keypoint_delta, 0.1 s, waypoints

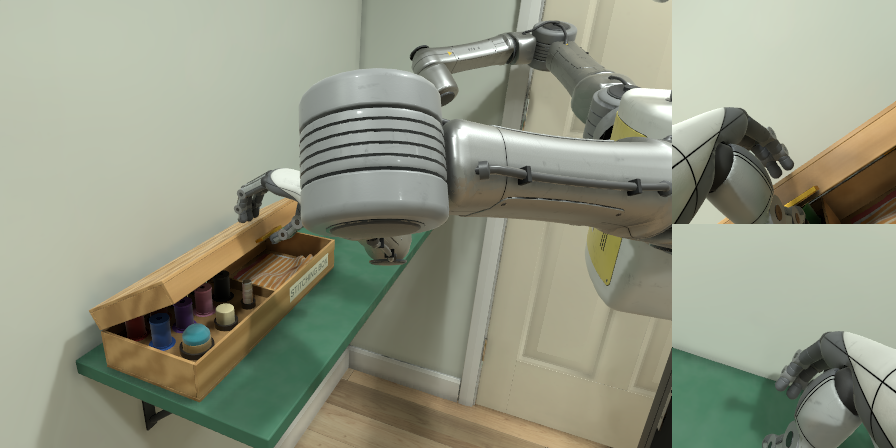R 103 331 1212, -20 98 -2, -76 -14 64, 47, tips 13 19 134, 25 82 136, 7 82 136, -12 83 132. L -108 320 748, -54 81 25, 73 59 -34, 38, tips 14 -23 134, 25 -77 135, 7 -78 135, -11 -79 131. Base. Camera 498, 1 39 92, 100 -3 0

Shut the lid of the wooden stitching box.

R500500500496499503502501498t500500500i500499500m500500500r500500500 L502504499500499500505506497t500500500i500500500m500500500r500499500 B500500500
